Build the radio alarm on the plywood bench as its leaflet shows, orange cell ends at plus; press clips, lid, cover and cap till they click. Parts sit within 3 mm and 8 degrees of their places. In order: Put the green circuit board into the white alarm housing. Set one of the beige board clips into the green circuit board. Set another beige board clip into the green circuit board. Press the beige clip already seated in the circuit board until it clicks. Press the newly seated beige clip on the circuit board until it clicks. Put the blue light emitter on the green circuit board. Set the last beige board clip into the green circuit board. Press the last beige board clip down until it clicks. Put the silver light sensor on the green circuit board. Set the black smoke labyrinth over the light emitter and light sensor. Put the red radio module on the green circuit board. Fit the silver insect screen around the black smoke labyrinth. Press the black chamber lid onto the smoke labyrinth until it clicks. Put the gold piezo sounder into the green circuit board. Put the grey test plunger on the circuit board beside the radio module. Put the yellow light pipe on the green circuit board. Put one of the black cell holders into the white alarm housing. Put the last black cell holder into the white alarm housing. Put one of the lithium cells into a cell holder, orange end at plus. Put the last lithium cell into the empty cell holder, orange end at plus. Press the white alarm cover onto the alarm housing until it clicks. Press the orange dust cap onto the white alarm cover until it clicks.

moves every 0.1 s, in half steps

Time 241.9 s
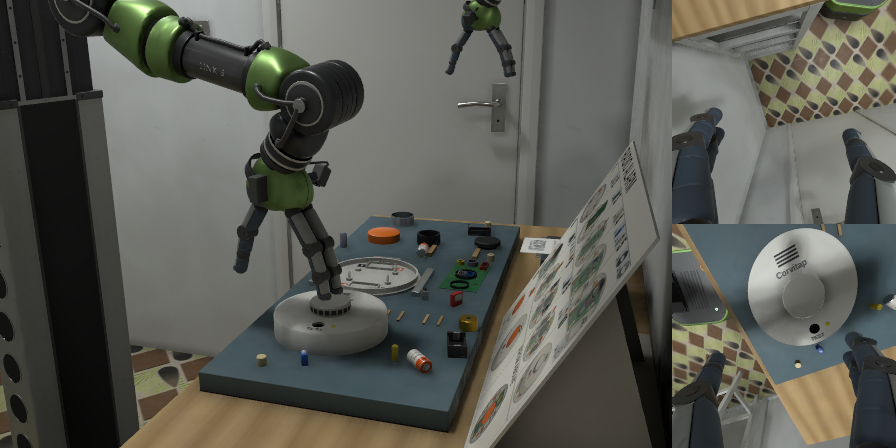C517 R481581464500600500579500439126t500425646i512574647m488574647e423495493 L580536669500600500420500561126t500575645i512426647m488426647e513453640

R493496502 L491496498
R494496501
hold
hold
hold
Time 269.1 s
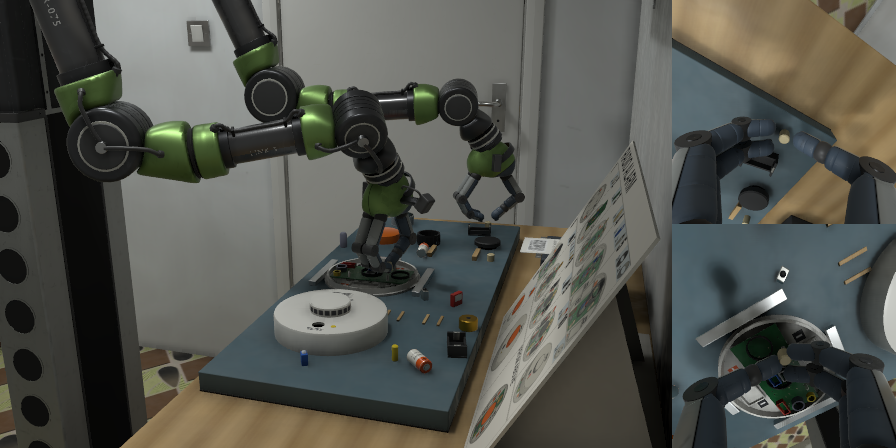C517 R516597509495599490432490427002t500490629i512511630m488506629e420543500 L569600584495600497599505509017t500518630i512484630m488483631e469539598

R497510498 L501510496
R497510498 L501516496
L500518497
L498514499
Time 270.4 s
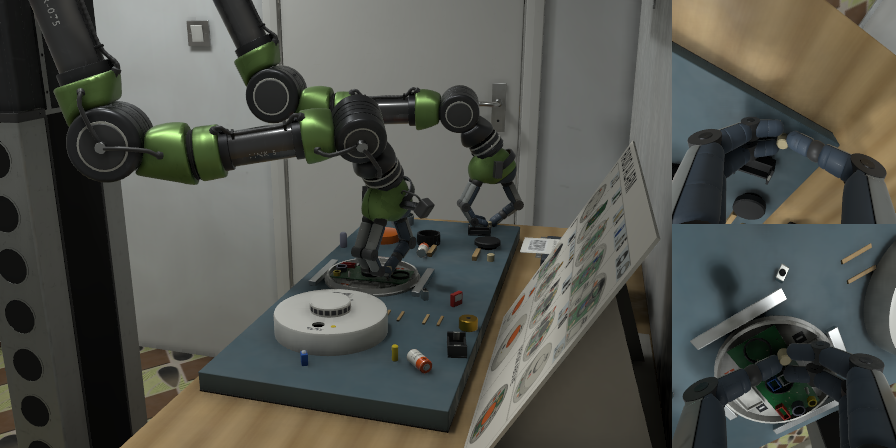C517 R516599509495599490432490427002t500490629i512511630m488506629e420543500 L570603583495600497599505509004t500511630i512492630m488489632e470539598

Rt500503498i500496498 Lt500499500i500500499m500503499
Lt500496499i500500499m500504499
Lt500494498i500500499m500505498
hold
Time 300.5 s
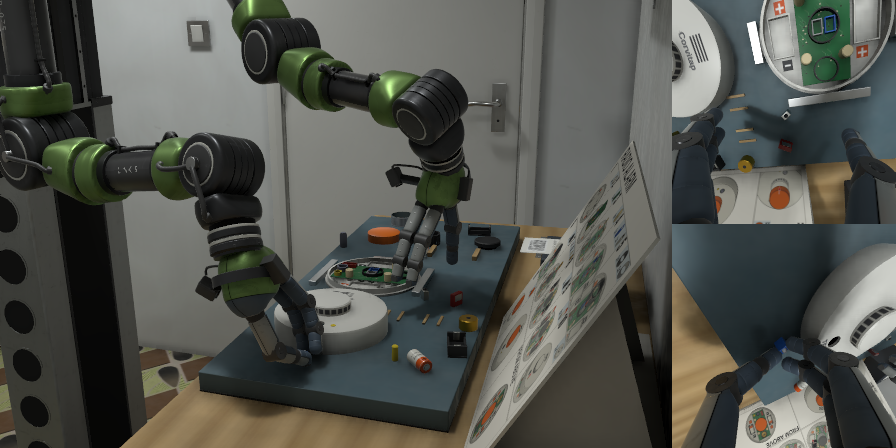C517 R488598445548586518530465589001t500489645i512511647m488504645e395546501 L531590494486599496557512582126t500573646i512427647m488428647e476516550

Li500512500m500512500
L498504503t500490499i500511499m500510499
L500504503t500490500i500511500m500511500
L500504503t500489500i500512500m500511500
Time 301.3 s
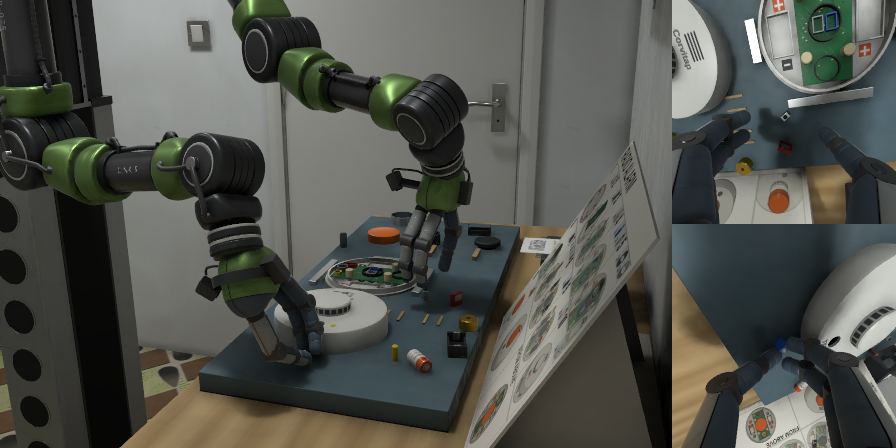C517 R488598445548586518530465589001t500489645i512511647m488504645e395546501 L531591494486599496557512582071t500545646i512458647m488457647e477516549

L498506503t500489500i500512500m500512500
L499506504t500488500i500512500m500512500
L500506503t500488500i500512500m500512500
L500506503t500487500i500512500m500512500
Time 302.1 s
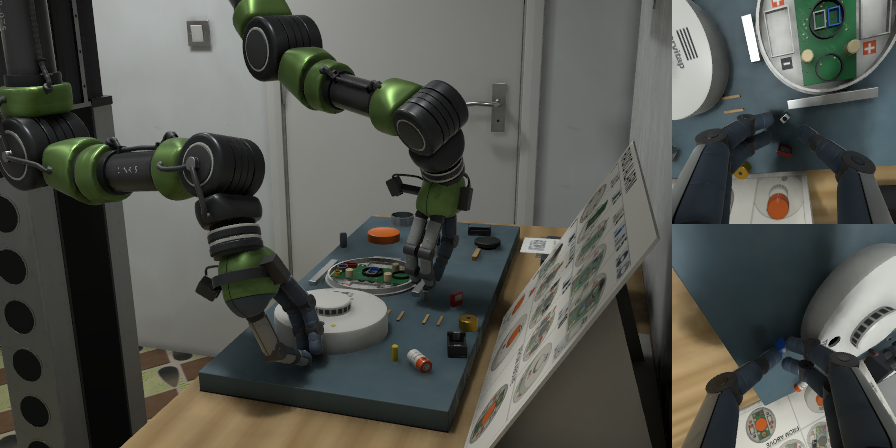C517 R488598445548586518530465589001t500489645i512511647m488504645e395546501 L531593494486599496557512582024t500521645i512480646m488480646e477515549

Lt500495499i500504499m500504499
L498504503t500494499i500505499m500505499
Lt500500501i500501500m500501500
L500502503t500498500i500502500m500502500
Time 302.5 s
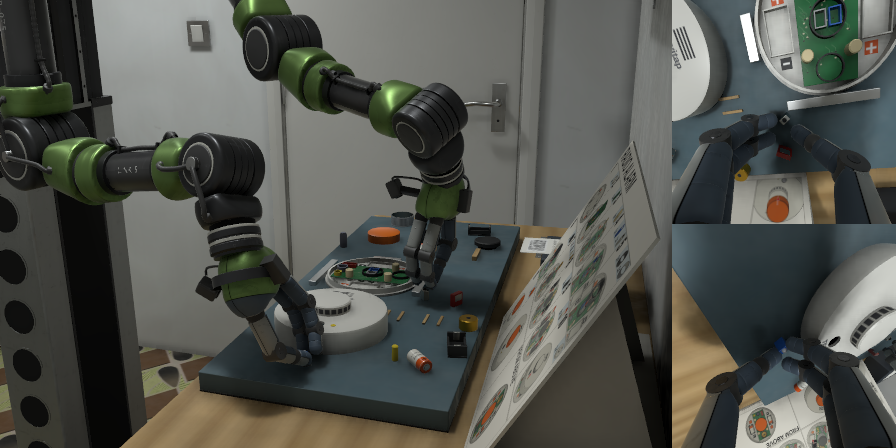C517 R488598445548586518530465589001t500489645i512511647m488504645e395546501 L531594494486599496557512582014t500516644i512485646m488484646e477515549

L500502503t500501501i500499501m500499501
hold
L498502503t500501501
Lt500501500
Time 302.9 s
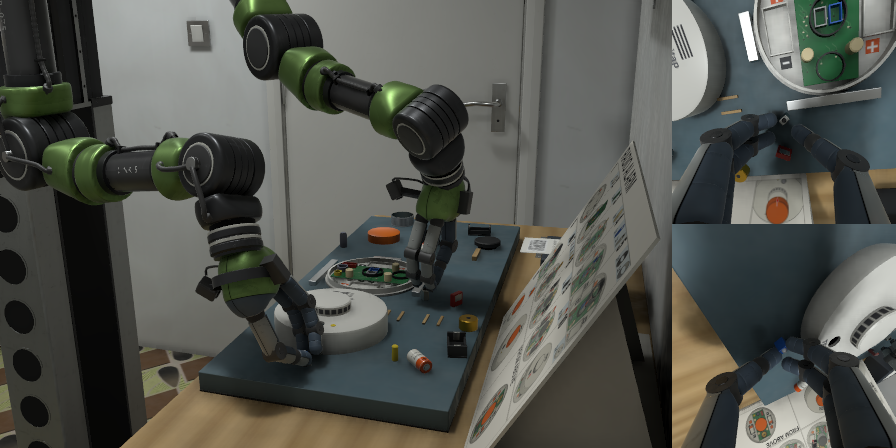C517 R488598445548586518530465589001t500489645i512511647m488504645e395546501 L531594494486599496557512582016t500517646i512484646m488483646e477515548

hold
hold
hold
L499508502500496500500
L499516502500490500500
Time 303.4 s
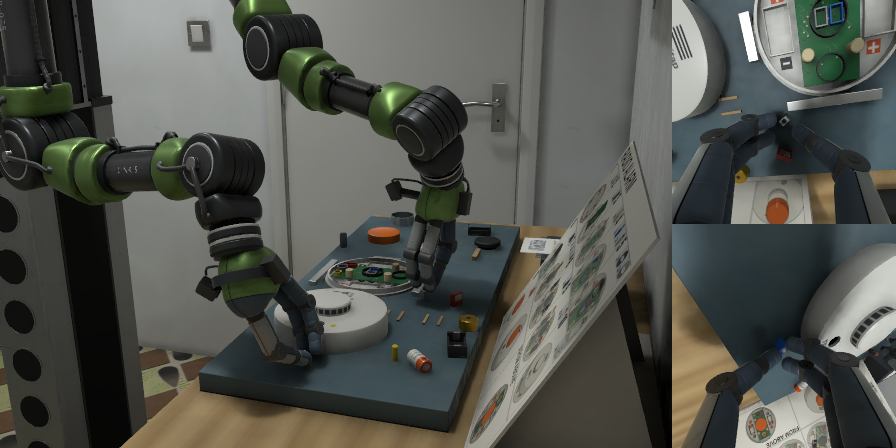C517 R488598445548586518530465589001t500489645i512511647m488504645e395546501 L531595494486599496556512582017t500518645i512484646m488483647e477515548

L499520502500488500500
L500518500500486500500
L499514502
hold
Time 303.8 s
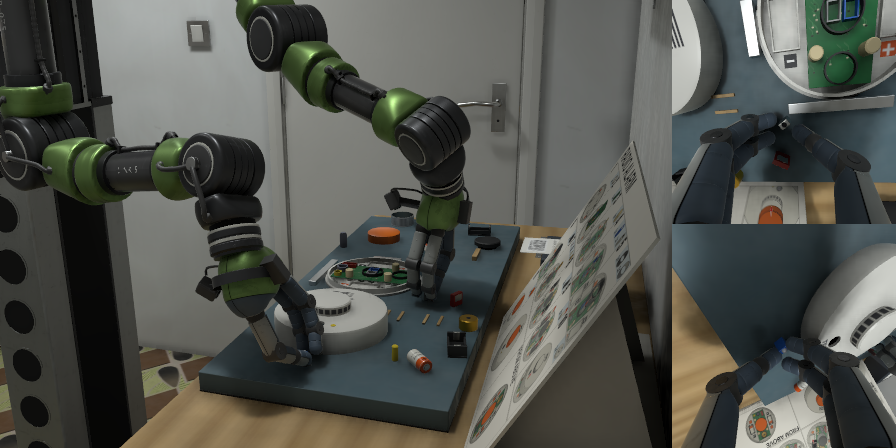C517 R488598445548586518530465589001t500489645i512511647m488504645e395546501 L531598494486599495551512585017t500518645i512484646m488483647e480511546

hold
Lt500496500i500504500m500504500
Li500505500m500505500
Lt500495500i500505500m500505500
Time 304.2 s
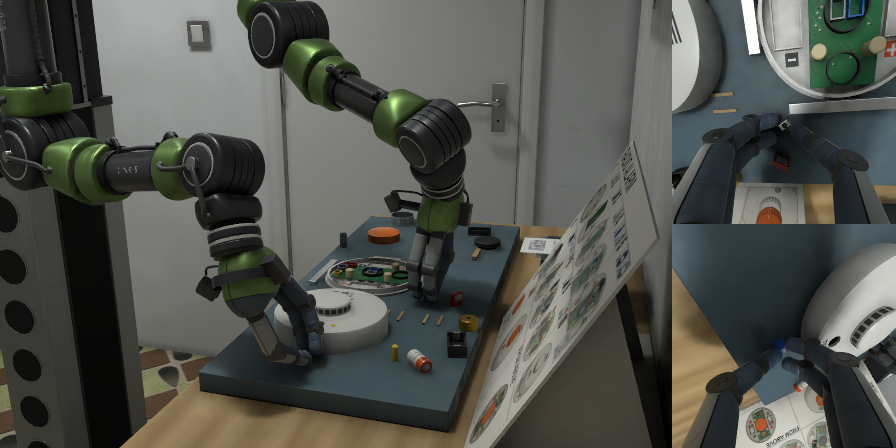C517 R488598445548586518530465589001t500489645i512511647m488504645e395546501 L531599494486599495550512586012t500515645i512486647m488486647e480510545

Lt500495500i500505500m500505500
Lt500495500i500505500m500505500
Lt500495500i500505500m500505500
Lt500499500i500501500m500505500
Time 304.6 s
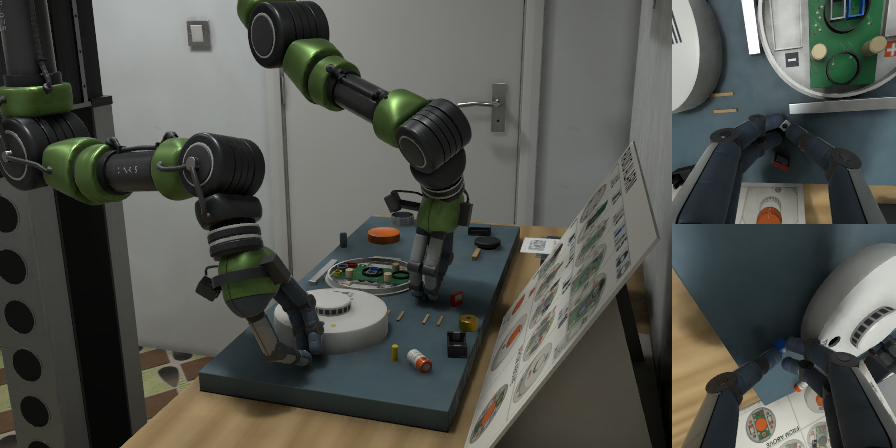C517 R488598445548586518530465589001t500489645i512511647m488504645e395546501 L531599494486599495550512586002t500510646i512490647m488491647e480510545

Lt500499499i500502499m500501499
L499498504t500496498i500505498m500502499
Lt500493497i500506497m500503498
hold
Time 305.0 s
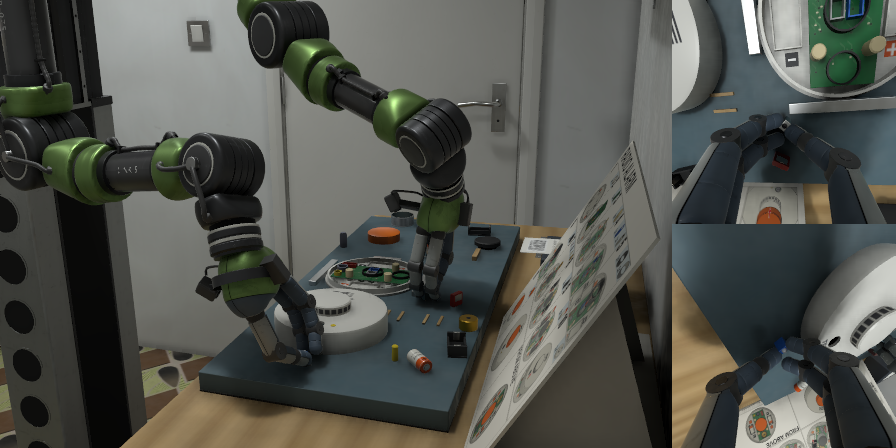C517 R488598445548586518530465589001t500489645i512511647m488504645e395546501 L531599494486599495550512586000t500509645i512491647m488494646e480510545

Li500506498
hold
L498498503i500507498
Lt500496499i500508497
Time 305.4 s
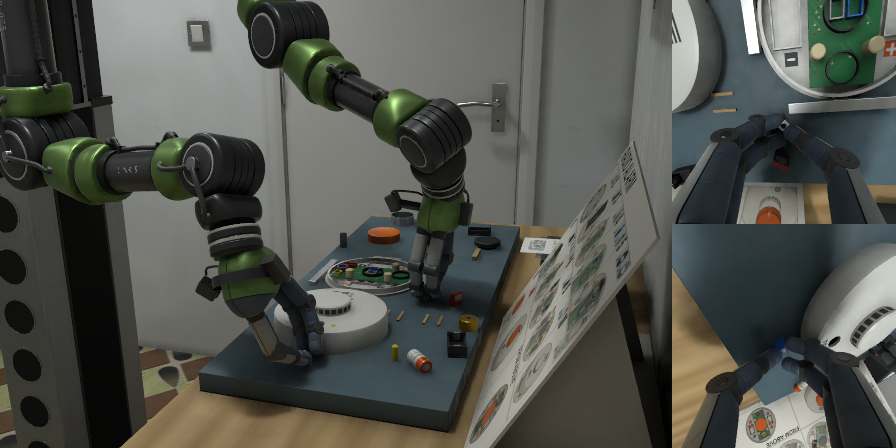C517 R488598445548586518530465589001t500489645i512511647m488504645e395546501 L531599494486599495550512586000t500508645i512490647m488496645e480510545

hold
hold
hold
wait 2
L498498506
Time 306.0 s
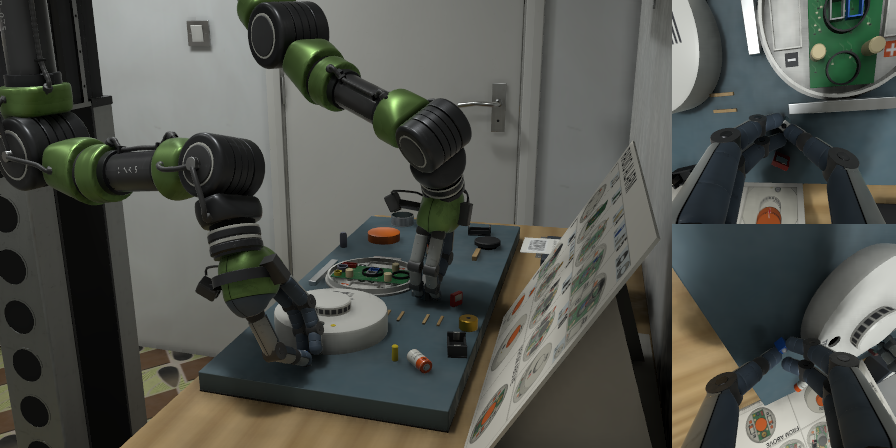C517 R488598445548586518530465589001t500489645i512511647m488504645e395546501 L531599494486599495550512586000t500508645i512491647m488496645e480510545

hold
hold
hold
L498498503
hold
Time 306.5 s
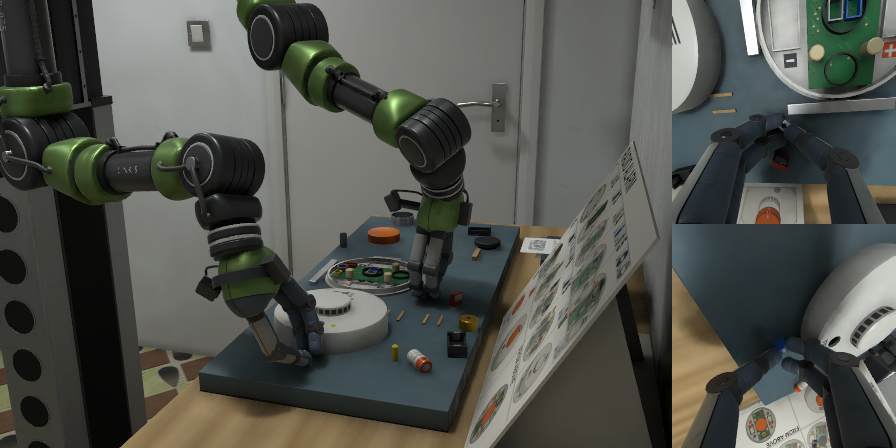C517 R488598445548586518530465589001t500489645i512511647m488504645e395546501 L531599494486599495550512586000t500508645i512491647m488496645e480511546

L498496503498498499500
L496488505498488499500
L494480508500474500500
L489478512500452500500
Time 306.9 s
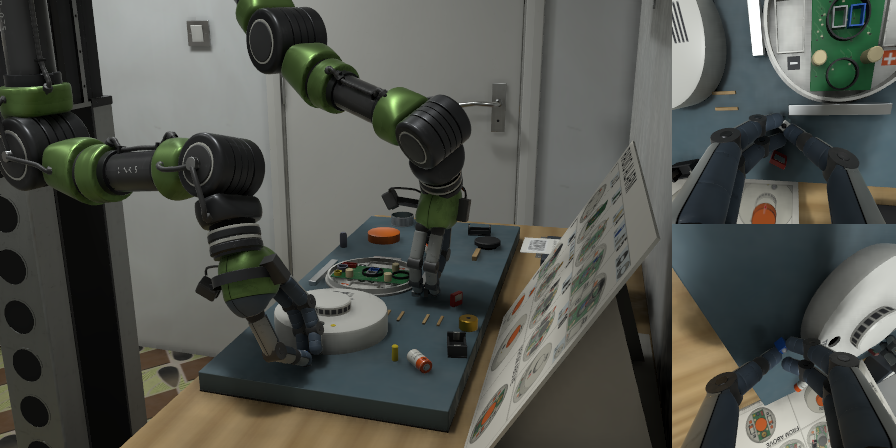C517 R488598445548586518530465589001t500489645i512511647m488504645e395546501 L530597495487599493544512589000t500508645i512491647m488496645e479512547

L485480516500432500500
L481484519494420498500
L482486521488416496500
L482490521474422488500
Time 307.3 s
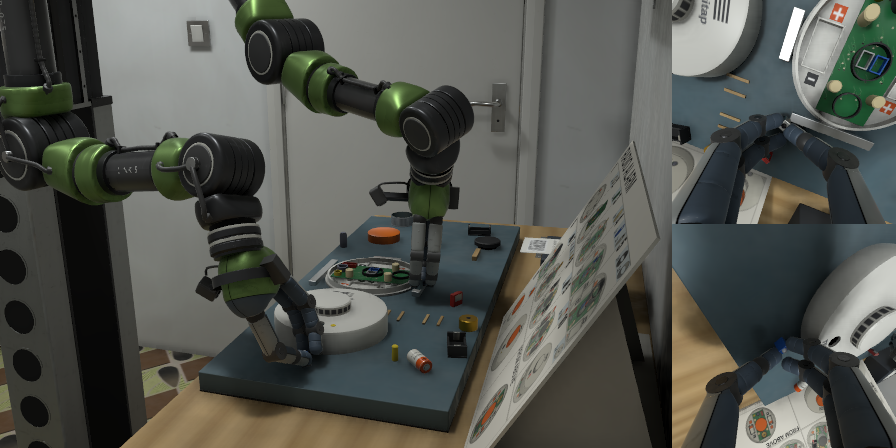C517 R488598445548586518530465589001t500489645i512511647m488504645e395546501 L528595496493599486505515599000t500508645i512491647m488496645e478517551

L481492523461428481500
L478492523457430481500
L478490523458424486500
L480490520464418495500
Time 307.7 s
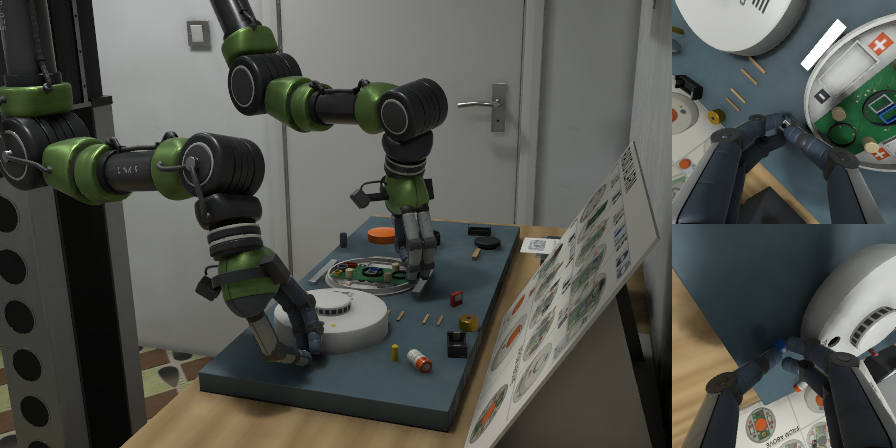C517 R487598445548586518530465589001t500489645i512511647m488504645e395546501 L526594499512593466470536588000t500508645i512491647m488496645e468531566

L481492519470414503500
L482494517477412511500
L481494516481412516500
L482494517486412522500
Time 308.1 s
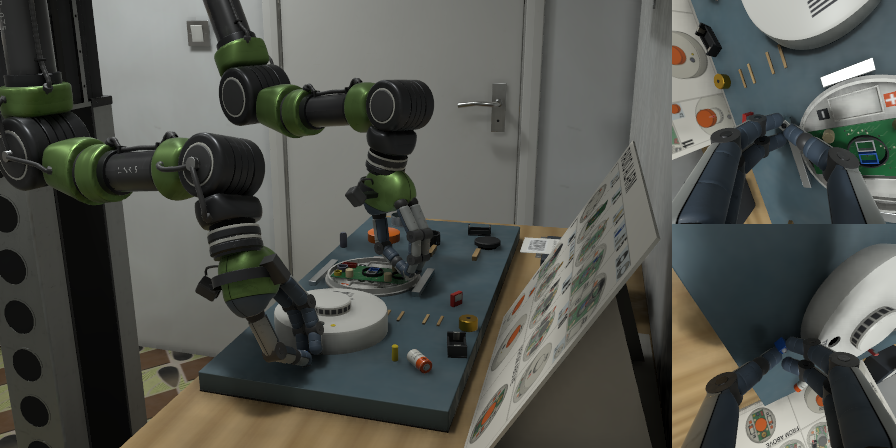C517 R488598445548586518530465589001t500489645i512511647m488504645e395546501 L523593501525590463433543560000t500508645i512491647m488496645e462536574

L484494515490412527500
L484494515496412532500
L484494515501414536500
L484494515509416539500
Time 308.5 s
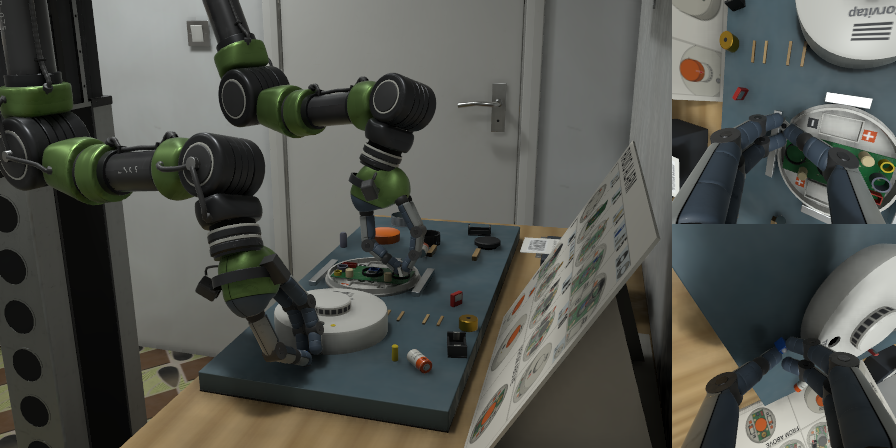C517 R488598445548586518530465589001t500489645i512511647m488504645e395546501 L521592503525593473407531521000t500508645i512491647m488496645e462537576

L484494515514418538500
L484494515515418536500
L481494516515416531500
L480494517509412522500
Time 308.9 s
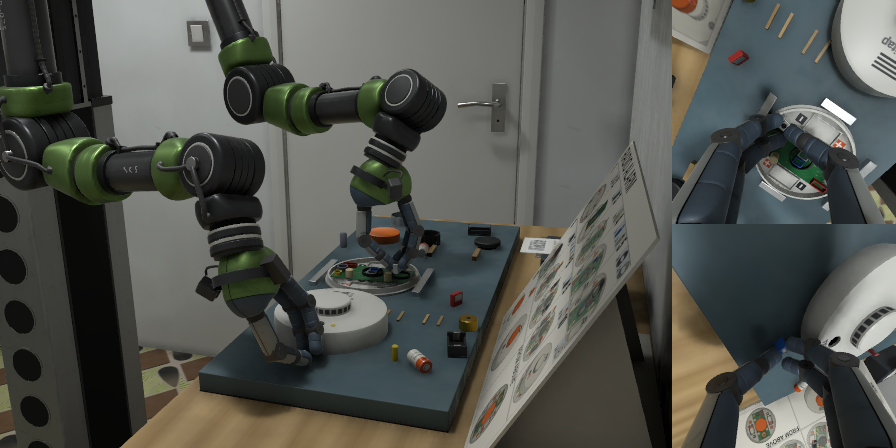C517 R488598445548586518530465589001t500489645i512511647m488504645e395546501 L519591506516598490403513480000t500508645i512491647m488496645e464536575

L480494517505410514500
L479496519501408506500
L480498517500408503500
L480498517499408502500
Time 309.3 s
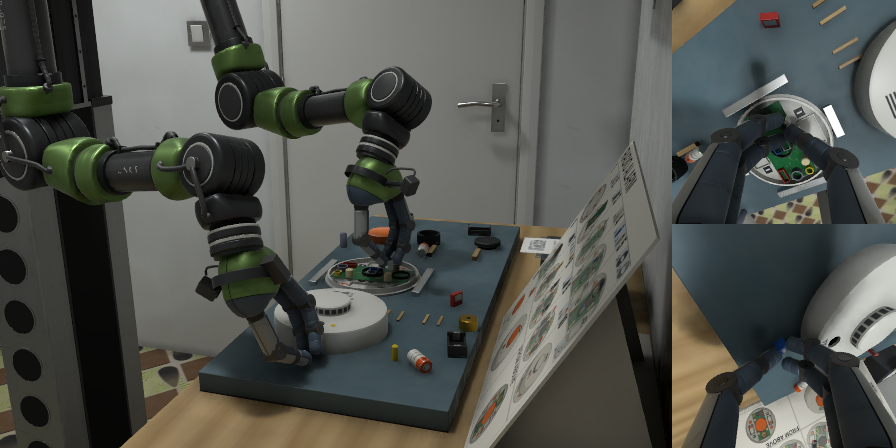C517 R488598445548586518530465589001t500489645i512511647m488504645e395546501 L516591508515599499423511437000t500508645i512491647m488496645e460539579

L480498517499406502500
L481498516497406500500
L482500517498406499500
L482502517498408499500
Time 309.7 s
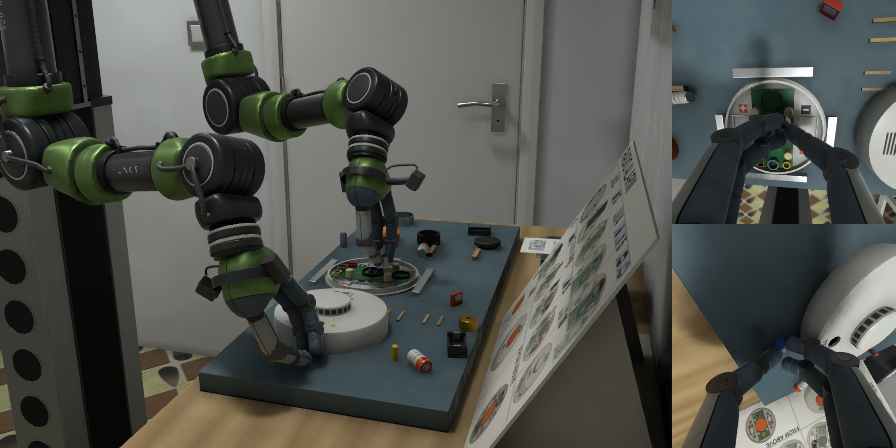C517 R488598445548586518530465589001t500489645i512511647m488504645e395546501 L513591511513599506463511408000t500508645i512491647m488496645e453542585

L482502517498408499500
L481504516497408500500
L481508516497410500500
L485514514498422499500
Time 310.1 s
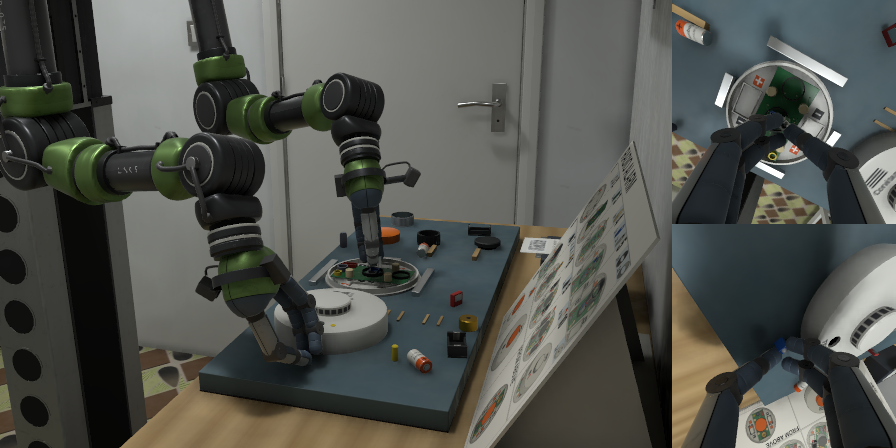C517 R488598445548586518530465589001t500489645i512511647m488504645e395546501 L510592513509599511510510401000t500508645i512491647m488496645e447544589

L487516510498438499500
L491514508498460499500
hold
hold
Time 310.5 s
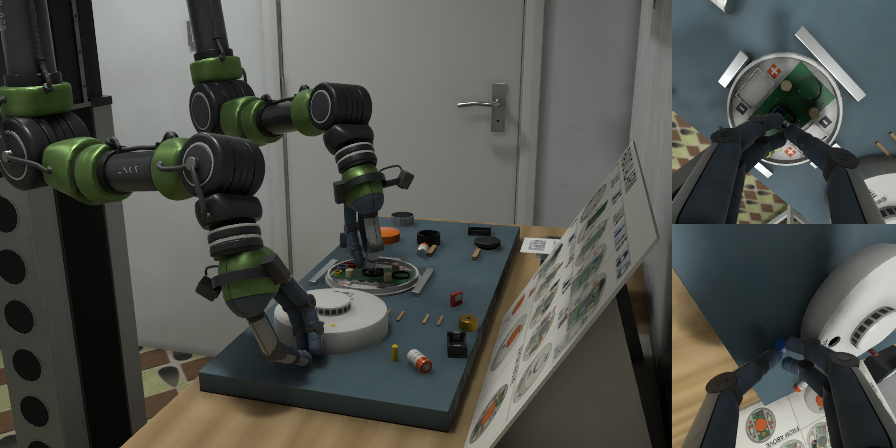C517 R488598445548586518530465589001t500489645i512511647m488504645e395546501 L509594514507599512532509406000t500508645i512491647m488496645e445544591

L499500502i500509496m500501500
hold
hold
hold
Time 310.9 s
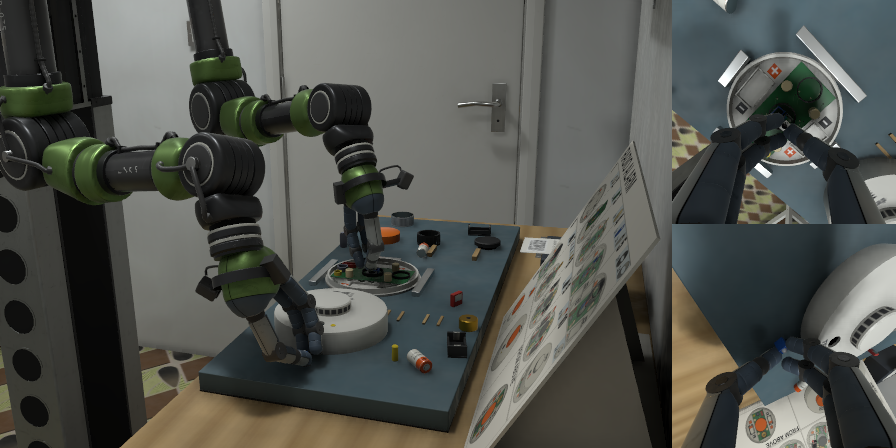C517 R488598445548586518530465589001t500489645i512511647m488504645e395546501 L509594514507599512532509406000t500508645i512491647m488497645e445544591

hold
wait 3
L500500503497500508500
L500500503492500517500
L502500504488500526500
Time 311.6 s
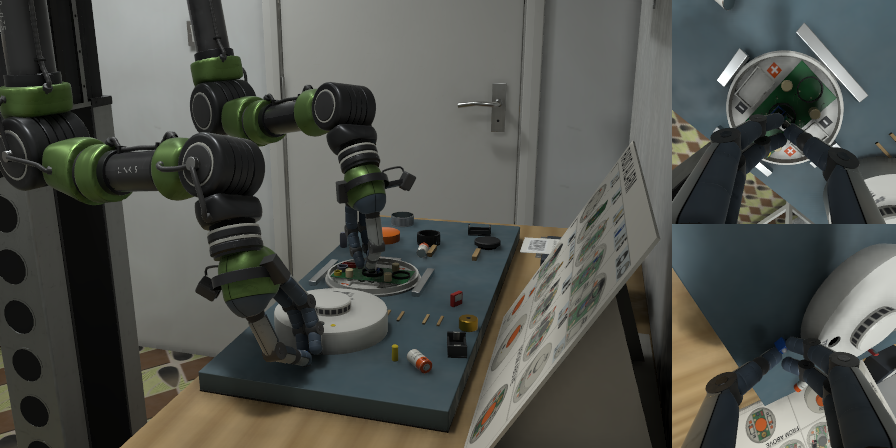C517 R488598445548586518530465589001t500489645i512511647m488504645e395546501 L509594514502599510532509406000t500508645i512491647m488497645e446544591

L502498504486500532500
L504498505486500529500
L502498504488500523500
L500500503492500514500
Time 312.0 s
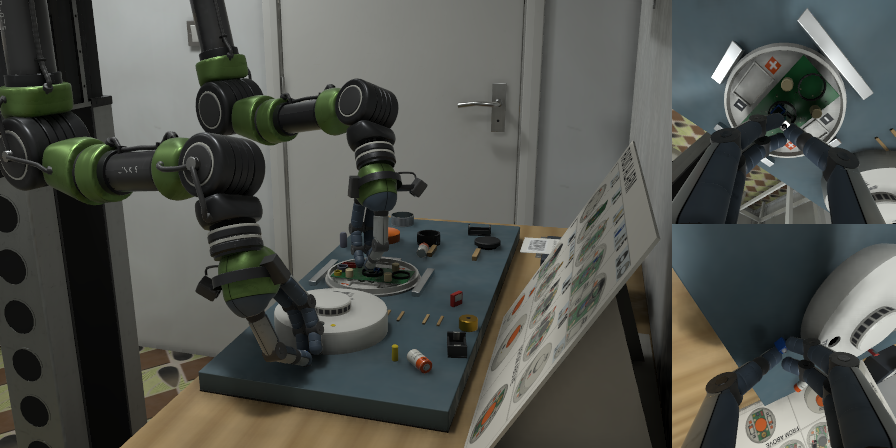C517 R488598445548586518530465589001t500489645i512511647m488504645e395546501 L509594515487599503531507405000t500508645i512491647m488497645e449544590

hold
L500502503
L502504504
L505502504
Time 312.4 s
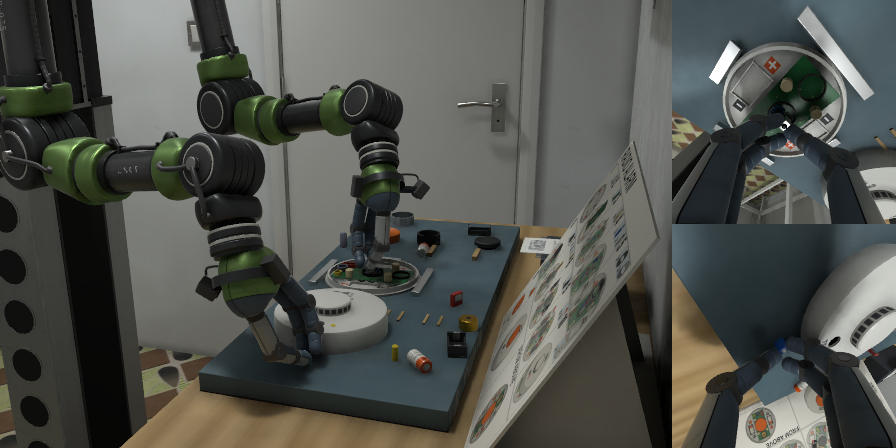C517 R488598445548586518530465589001t500489645i512511647m488504645e395546501 L510595515485599502530507405000t500508645i512491647m488497645e449543589

L505502504501500498500
L502500501507500490500
L496502499513500482500
L492504497517500473500
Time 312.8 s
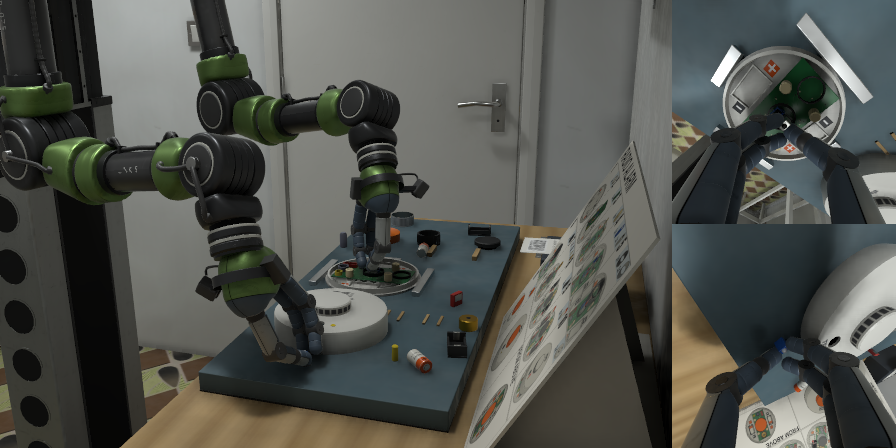C517 R488598445548586518530465589001t500489645i512511647m488504645e395546501 L510595515490599506531509405000t500508645i512491647m488497645e449543589

L491504496520500470500
L492504497515500476500
L491502498
hold
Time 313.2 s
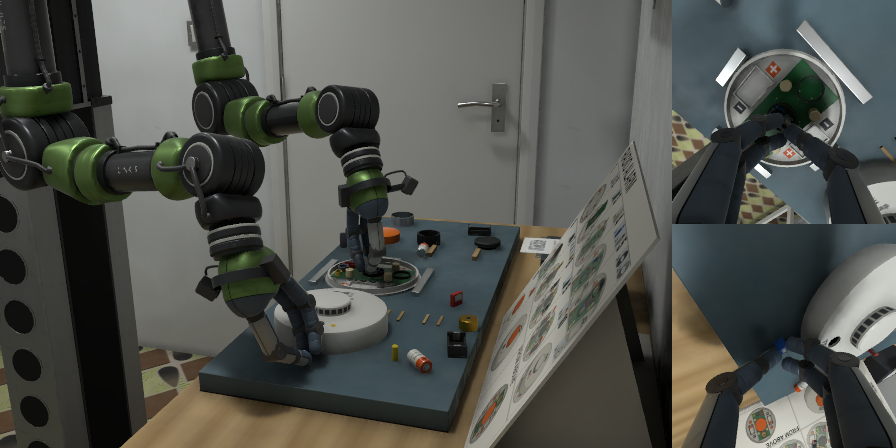C517 R488598445548586518530465589001t500489645i512511647m488504645e395546501 L509595514502599514532512406000t500508645i512491647m488497645e447544589

hold
hold
hold
Lt500498499i500504499
Lt500500501i500501500
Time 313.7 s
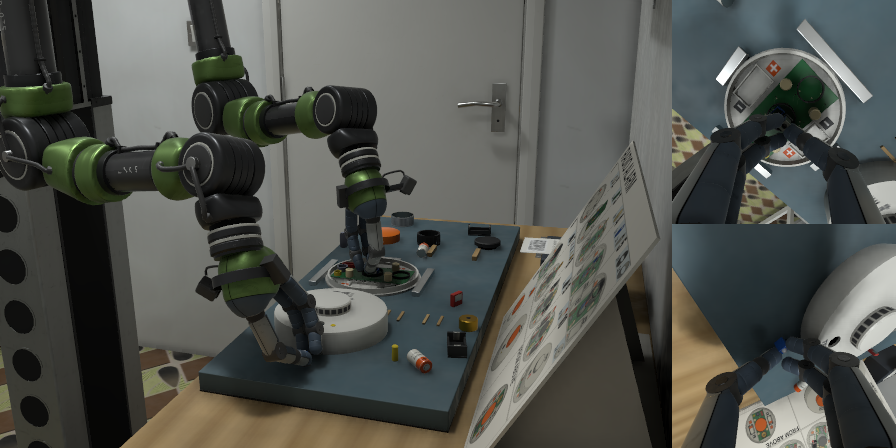C517 R488598445548586518530465589001t500489645i512511647m488504645e395546501 L509595514503599514532512406000t500508645i512491647m488497645e447544589

Lt500502500i500499500m500498500
Lt500503500i500498499m500497500
Lt500505500i500497499m500495500
Lt500506500i500496499m500493500
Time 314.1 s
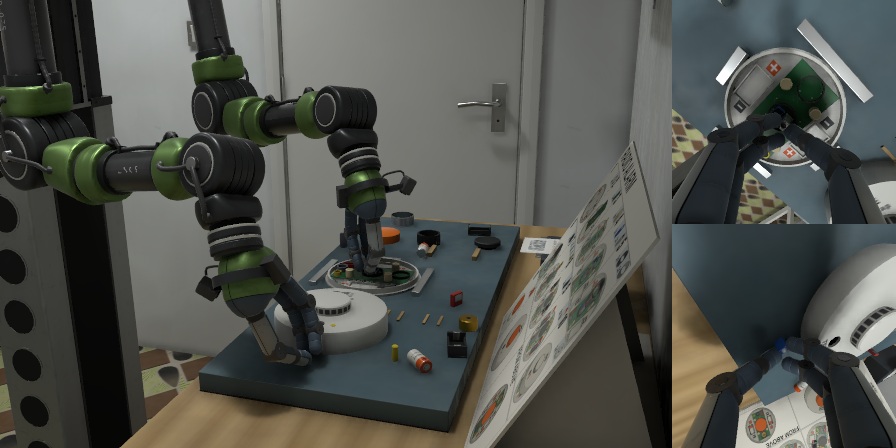C517 R488598445548586518530465589001t500489645i512511647m488504645e395546501 L509596514503599514532512406001t500510645i512488647m488494645e447544589

Lt500507501i500496500m500493501
Lt500507501i500499500
R499488504 L500490503t500503500m500497501
R501466508500498500500 L502474504t500500501m500498501
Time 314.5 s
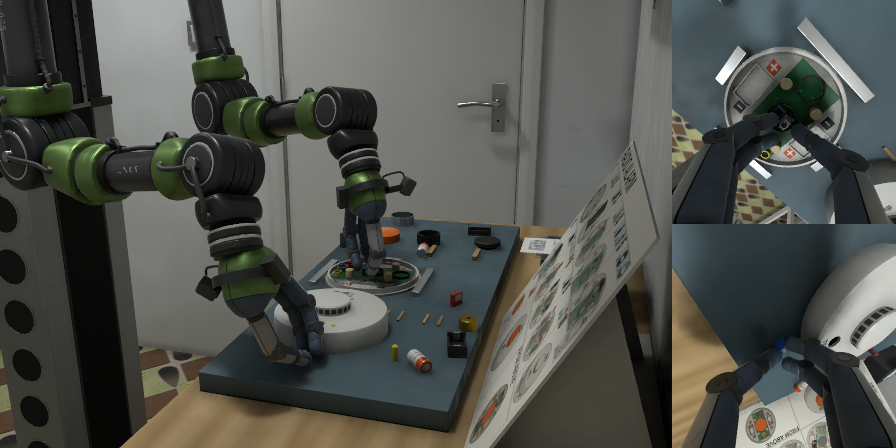C517 R488598445548586518530465589001t500489645i512511647m488504645e395546501 L509596514502599514532513406013t500517645i512485646m488488646e447544589

R508442523500490500500 L511462518498496499500t500498500
R514422548500478500500 L525458541497490500500
R526422576500466500500 L540466570494484501500t500499500
R534432602500456500500 L557476592492478501500
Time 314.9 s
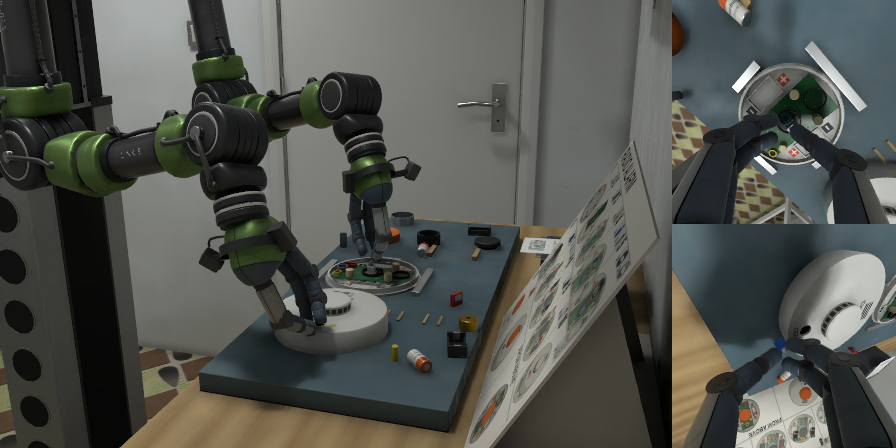C517 R489588451546586522523465591001t500489645i512511647m488504645e395546501 L512590518502599513536511407012t500515645i512486646m488487646e446544591

R540448617500448503500 L566488609492474501500t500509500i500492500m500491500
R544462625500444503500 L573496616490472500500t500517500i500483500m500482500
R546476629502442501500 L575502620490472500500
R547486632502442501500 L576508619490472500500
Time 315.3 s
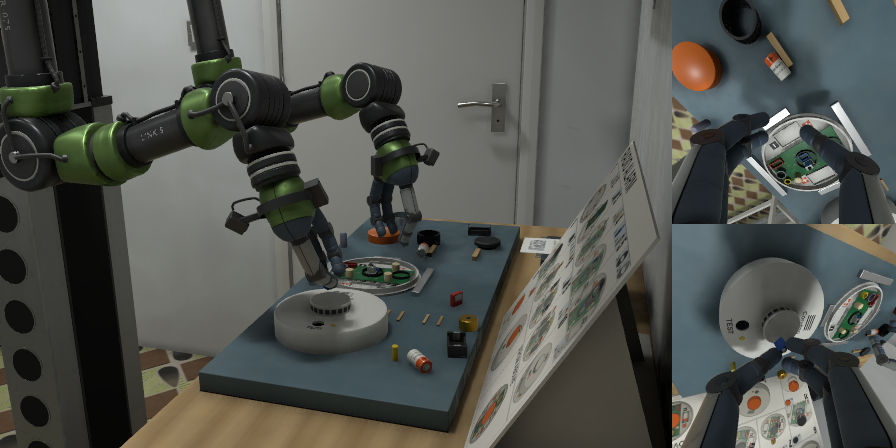C517 R496581469537587533497465594001t500489645i512511647m488504645e397546500 L523589535500600507548507413038t500529646i512473647m488473647e445545596

R546494633502442501500 L575512618491472498500
R546500633502442501500 L571518615491474498500
R546506633502440501500 L563520604492476497500
R547512632500440500500 L551524585492480497500
